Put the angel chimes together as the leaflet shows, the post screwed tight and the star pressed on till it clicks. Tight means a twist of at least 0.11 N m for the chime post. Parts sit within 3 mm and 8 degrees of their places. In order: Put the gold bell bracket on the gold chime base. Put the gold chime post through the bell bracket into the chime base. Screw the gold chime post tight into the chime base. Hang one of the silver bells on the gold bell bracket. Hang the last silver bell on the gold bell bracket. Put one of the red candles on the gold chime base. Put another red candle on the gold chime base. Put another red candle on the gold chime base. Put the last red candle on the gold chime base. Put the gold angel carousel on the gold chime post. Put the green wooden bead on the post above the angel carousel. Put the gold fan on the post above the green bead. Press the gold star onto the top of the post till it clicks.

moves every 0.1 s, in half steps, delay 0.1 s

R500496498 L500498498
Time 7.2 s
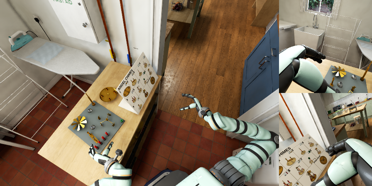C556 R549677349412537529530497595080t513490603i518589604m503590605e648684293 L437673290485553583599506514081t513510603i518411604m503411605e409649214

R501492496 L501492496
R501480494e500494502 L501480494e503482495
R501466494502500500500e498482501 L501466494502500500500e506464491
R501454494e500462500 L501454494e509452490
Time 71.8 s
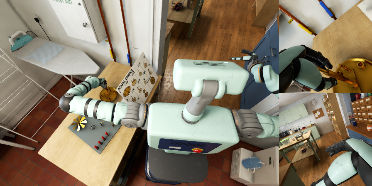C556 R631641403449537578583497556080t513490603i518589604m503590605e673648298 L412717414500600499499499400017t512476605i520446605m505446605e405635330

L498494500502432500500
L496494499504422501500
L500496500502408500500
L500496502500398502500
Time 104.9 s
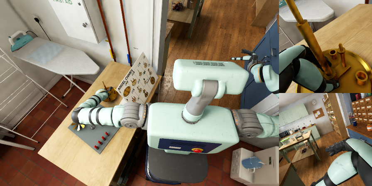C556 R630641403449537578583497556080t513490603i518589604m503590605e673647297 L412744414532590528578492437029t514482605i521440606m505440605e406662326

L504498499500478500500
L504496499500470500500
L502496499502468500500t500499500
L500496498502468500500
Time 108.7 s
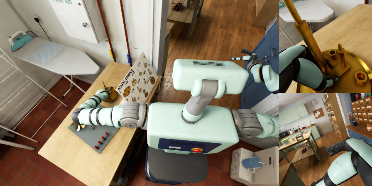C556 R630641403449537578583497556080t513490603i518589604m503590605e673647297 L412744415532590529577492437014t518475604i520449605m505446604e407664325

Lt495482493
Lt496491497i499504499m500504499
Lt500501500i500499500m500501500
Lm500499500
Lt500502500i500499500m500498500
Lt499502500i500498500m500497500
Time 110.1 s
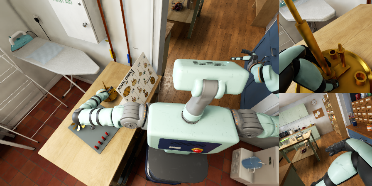C556 R630641403449537578583497556080t513490603i518589604m503590605e673647297 L412744414531590530580492441029t514481605i520440605m506439605e407664325

L500496498500466500500t499500500
L502498499500466500500
L502498499500468502500e511526505
L502498499500468502500
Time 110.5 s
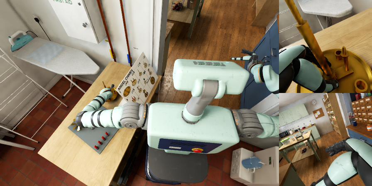C556 R631641403449537578583497556080t513490603i518589604m503590605e673647297 L412744414523590537592491463028t513481605i520440605m506441605e409670324

L502496500500468500500
L502498499500468500500
L502498499500468500500
L502496500500476500500
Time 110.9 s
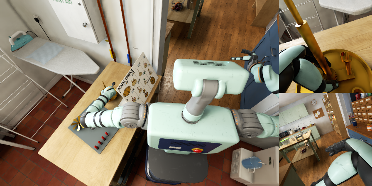C556 R630641403449537578583497556080t513490603i518589604m503590605e673647297 L412744414513590541599492486028t513481605i520440605m506441605e412676325

L502498499500488502500
hold
hold
Lt500499500i500501500m500501500
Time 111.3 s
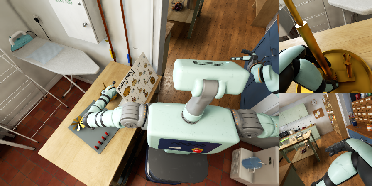C556 R631641403449537578583497556080t513490603i518589604m503590605e673647297 L412743414509590542600492495028t513481605i520440605m506441605e414680326

Lt500495500i500505500m500505500
hold
Lt500495500i500506500m500505500
Lt500498500i500506500m499500500
Lt500501500i500506500
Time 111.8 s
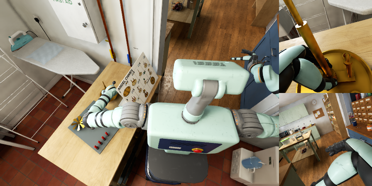C556 R630641403449537578583497556080t513490603i518589604m503590605e673647297 L412743414509590542600492495020t513477605i520445606m506444606e414680326

Lt500495499i500502499m500504499
Lt501486496i499505498m500508497
Lt502478493i498509496m500511496
Lt502478492i498510496m499511496
Lt502482494i499509497m500510497
L500498500500508500500t502484495i499508498m500508497
L498498500500522500500t503482494i499509497m500510496
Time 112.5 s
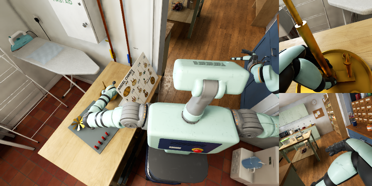C556 R631641403449537578583497556080t513490603i518589604m503590605e673647297 L412744414509590542600492495016t512475604i520447605m505445605e414680326

L498498500502530499500t502481493
L498498500502534499500t502480493i498510497e482466491
L500498502500534500500t500480493
L500498502500532500500t500479492
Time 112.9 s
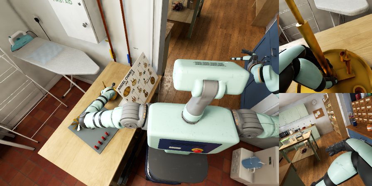C556 R630641403449537578583497556080t513490603i518589604m503590605e673647297 L412744414518590539596492474016t515476604i520447605m505446605e410674324

L501496502500532498500t498478492
L502496500500534500500
L502498500500534500500
L500498500500534498500
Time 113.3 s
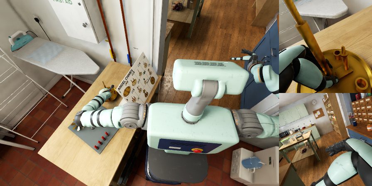C556 R630641403449537578583497556080t513490603i518589604m503590605e673647297 L412744415527590534587492451016t517475604i519447605m505446605e408668324

L500496498500524498500t496480492
L500496498500510500500
Lt493480493m500510497
hold
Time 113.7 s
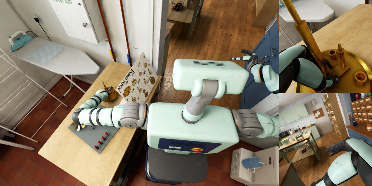C556 R630641403449537578583497556080t513490603i518589604m503590605e673647297 L412744415532590529578492438014t518474604i519448605m505446604e407664325

Lt495481493m500509497
Lt496491497i500504499m500504499
Lt501500500i500499500m500500499
Lt500501500m500499500
Lt500502500i500498500m500498500
Lt499502500i500498500m500498501
Lt499503500i500497500m500496500
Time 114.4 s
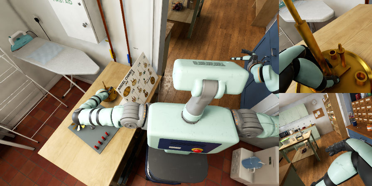C556 R630641403449537578583497556080t513490603i518589604m503590605e673647297 L412744415532590529578492437019t519477605i520446605m504444604e407664325

Lt497507500i500492500m501492501
Lt496506500i500494500m501492500
Lt496504500m501496501
Lt497501500m500501500
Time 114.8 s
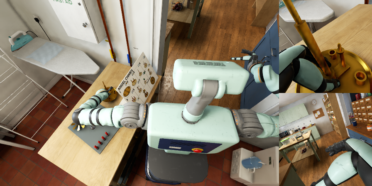C556 R630641403449537578583497556080t513490603i518589604m503590605e673647297 L412744415532590529578492437032t516482605i520439606m505437605e407664325

L500494498500496500500m500502500
L501492496500490500500
L501486496500480500500t499500500
L501482496500470500500
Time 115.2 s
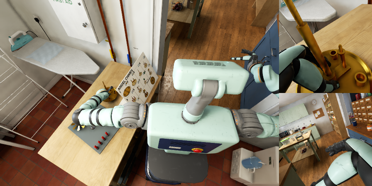C556 R630641403449537578583497556080t513490603i518589604m503590605e673647297 L412743414531590530581492442032t514483605i520439606m505438605e407664324

L501472496500468500500e500502498
L501462496500468500500
L500440498500478500500
L500412498500490500500
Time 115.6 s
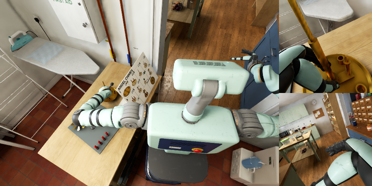C556 R630641403449537578583497556080t513490603i518589604m503590605e673647297 L412736414523590537592492462032t513483605i520439606m505438605e407665323

L499396498
L499392498e486394505
Re500498500 L493412488494500509500e494396509
Re500504502 L482442473487498519500
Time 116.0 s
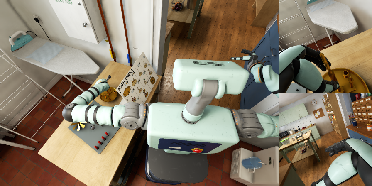C556 R630641403449537578583497556080t513490603i518589604m503590605e673647297 L411715413521590537593493465032t513483605i520439606m505438605e403648323

L467478459483496527500
L455508448484496531500
L447526440486496532500
L445532433484496531500
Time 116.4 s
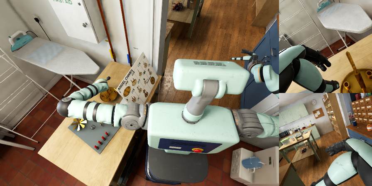C556 R631641403449537578583497556080t513490603i518589604m503590605e673647297 L403713404501596527594508468032t513483605i520439606m505438605e404634324

L441534430478496521500
L437536431473498508500
L435536430469500499500
L435534430467500490500
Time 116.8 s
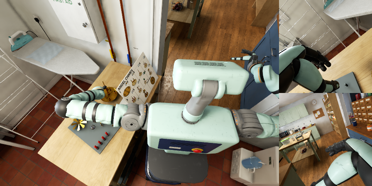C556 R630641403449537578583497556080t513490603i518589604m503590605e673647297 L389721388489599511593514467032t513483605i520439606m505438605e404631322

L443536440467500490500
L457544456473500493500
L476546473483500496500
L492536490492500498500
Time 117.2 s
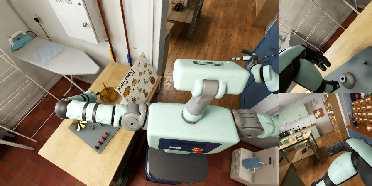C556 R631641403449537578583497556080t513490603i518589604m503590605e673647297 L378731376495599489594500465032t513483605i520439606m505438605e404632321

L500520498
hold
hold
hold
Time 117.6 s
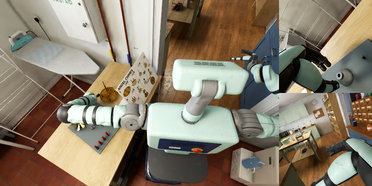C556 R630641403449537578583497556080t513490603i518589604m503590605e673647297 L377735375496599487594499465032t513483605i520439606m505438605e403640319

hold
hold
L498514500t500499500i500501500
L500530502t500494499i500503500m500502500
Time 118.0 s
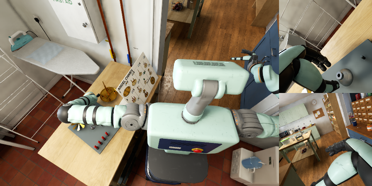C556 R630641403449537578583497556080t513490603i518589604m503590605e673647297 L377735375496599487594500465032t513483605i520439606m505438605e403640319

L500532502t500498500i500502500
L500524500t500495499i500503499m500502499
L500512498500500502500t500501500i500499500m500501500
L502502500i500499500
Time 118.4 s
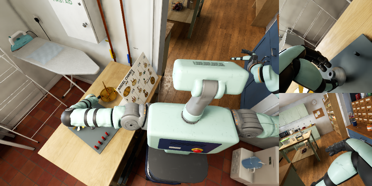C556 R630641403449537578583497556080t513490603i518589604m503590605e673647297 L377742376496599487594499465025t513479604i520442605m505440605e403648317

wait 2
Lt500501500
hold
L500496500
L500494500
hold
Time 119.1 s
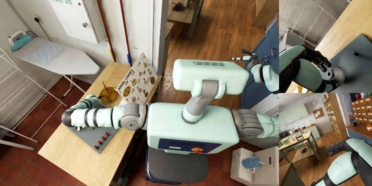C556 R630641403449537578583497556080t513490603i518589604m503590605e673647297 L377742376495599487594500465028t513481604i520440605m505440605e403649317

hold
hold
Lt500495500i500505500m500505500
hold
Li500505500m500505500
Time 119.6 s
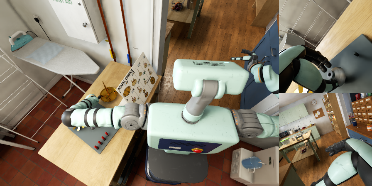C556 R630641403449537578583497556080t513490603i518589604m503590605e673647297 L377742376495599487594500465024t513479604i520442605m505443605e403649317

Lt500496500i500505500m500505500
Lt500497500i500505500m500505500
Lt500497500i500505500m500505500
Lt500496500i500505500m500505500
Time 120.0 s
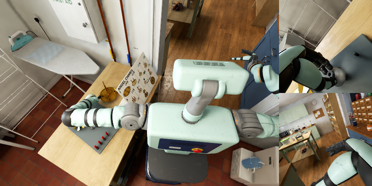C556 R630641403449537578583497556080t513490603i518589604m503590605e673647297 L377742376495599487594500465013t513475604i520448605m505449605e403649317

Lt500496500i500505500m500505500
Lt500501500i500506500m500500499
Lt500497499i500502499m500502499
Lt500494498m500502498
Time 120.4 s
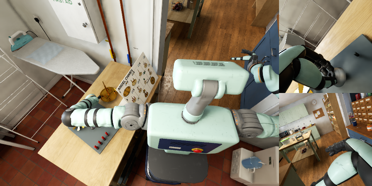C556 R630641403449537578583497556080t513490603i518589604m503590605e673647297 L377742376495599487594500465011t513475605i520453606m505451605e403649317

Lm500502499
Li499501499m500503499
Li499503499
L500486498
